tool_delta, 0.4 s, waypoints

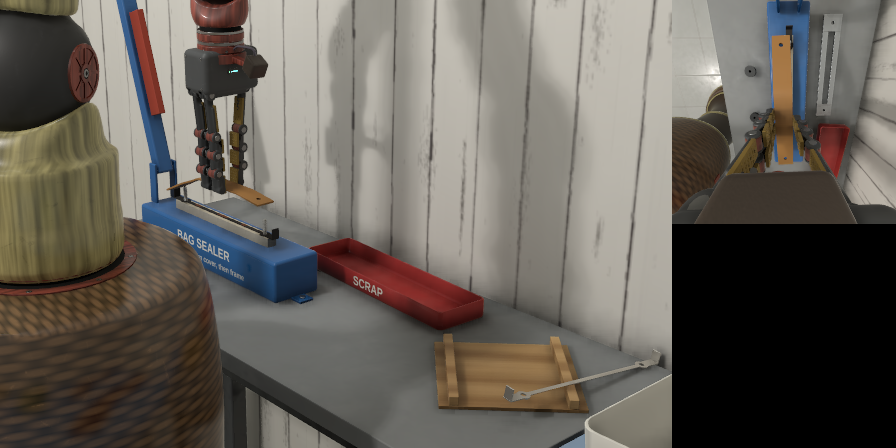R -155 432 1455, 0 100 0, 74 0 67, 27. Camera 576, 0 33 94, 100 0 0

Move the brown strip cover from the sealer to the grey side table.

R506427514500499502492
